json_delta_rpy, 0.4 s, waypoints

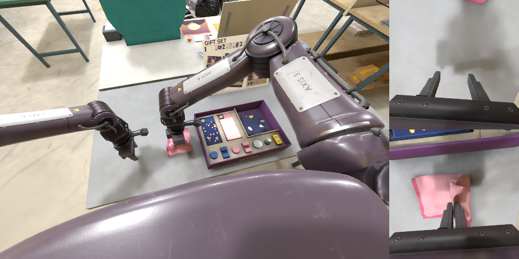R 424 -17 61, -1 0 -100, -100 1 1, 4. L 428 193 47, 0 0 -100, -100 0 0, 55. Base. Head -14 60. Camera 121 -15 693, 48 -12 -87, -24 -97 0

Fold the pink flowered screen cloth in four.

{"right": {"position": {"x": 24.4, "y": -0.2, "z": -13.5}, "rotation": {"roll": 0.0, "pitch": -0.1, "yaw": 0.1}, "grip": 0.00}, "left": {"position": {"x": -0.1, "y": 0.0, "z": 0.1}}, "base": {"forward": 0.0, "left": -0.1, "turn_left": 0.0}}
